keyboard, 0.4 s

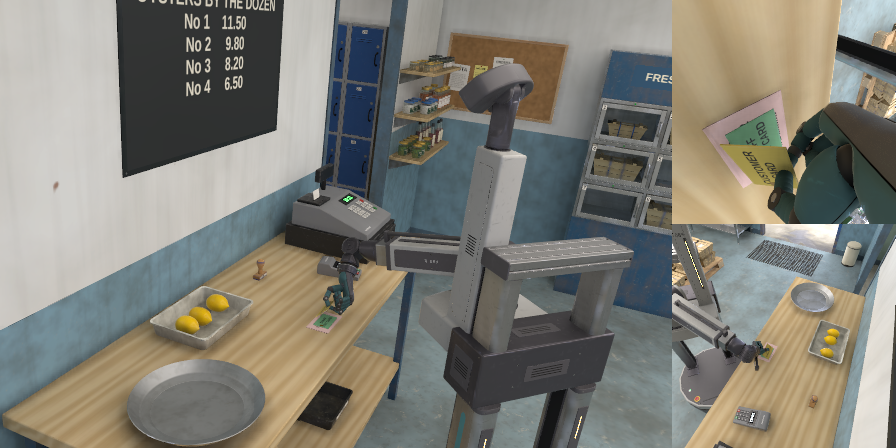R 57 946 1730, -74 44 -50, 66 61 -44, 0, tips 17 40 103, 21 50 102, 7 32 70, -8 28 65, -17 31 57. Camera 1895, 3 35 94, 100 -9 0

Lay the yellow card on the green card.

> a5 s11 l1
